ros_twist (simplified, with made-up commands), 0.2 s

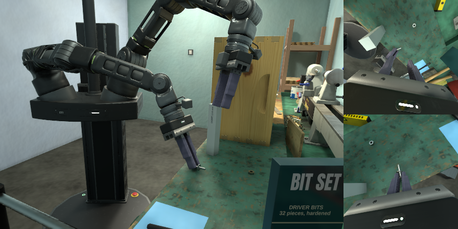R 462 438 17, 32 38 -87, 77 -63 0, 9. L 453 513 203, 18 -26 -95, 97 23 12, 44. Camera 1087 350 335, -97 3 -25, 3 100 2

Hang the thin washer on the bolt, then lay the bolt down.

right_twist: {linear: {x: 0.000, y: 0.000, z: 0.000}, angular: {x: 0.00, y: 0.00, z: 0.00}}
right_gripper: {position: 0.024}
left_twist: {linear: {x: 0.000, y: 0.000, z: 0.000}, angular: {x: 0.00, y: 0.00, z: 0.00}}
left_gripper: {position: 0.044}
